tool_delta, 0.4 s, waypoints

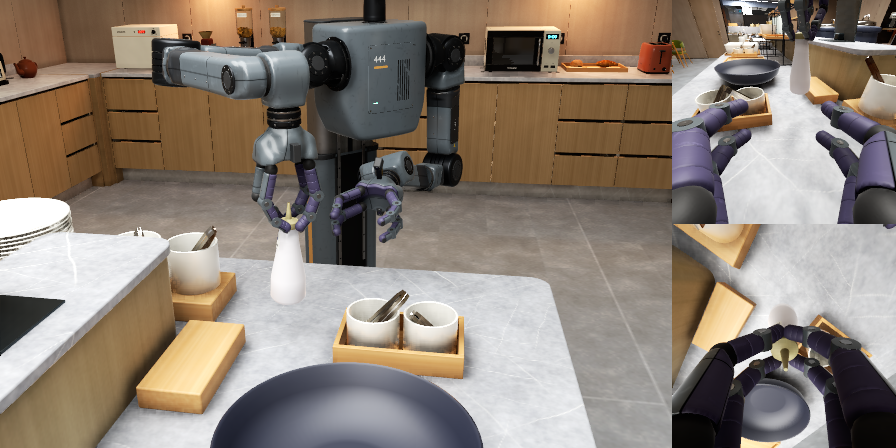R -96 415 1104, -1 100 0, 90 1 44, 0, tips 23 -7 174, 22 9 173, -22 15 177, -22 -13 174. L 45 509 1315, -38 23 -90, -92 0 39, 92, tips 22 56 176, 22 -55 176, -22 -55 176, -22 55 176. Camera 666, -1 36 93, 100 2 0

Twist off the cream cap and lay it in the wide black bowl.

R532572498500500548500t499509495i500486494m500486494r501516493 L500499535500500500501t500500500i500500500m500500500r500500500
